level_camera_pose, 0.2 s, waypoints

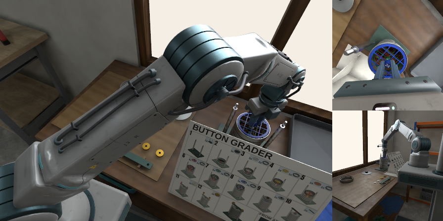R 324 567 404, 0 100 0, 96 0 29, 17. Base. Camera 753, 1 78 63, 100 -2 0
R581642351500600500596500529017 B500500500

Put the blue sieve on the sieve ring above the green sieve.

R581644351500600500596500529000
